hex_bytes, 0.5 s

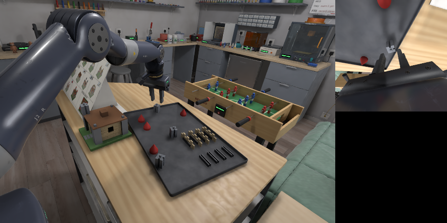R -28 356 734, 8 98 19, -91 0 41, 35. Base. Camera 429, 3 50 87, 100 -6 0

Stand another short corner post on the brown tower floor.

86180B9E5800800800ADE800800800
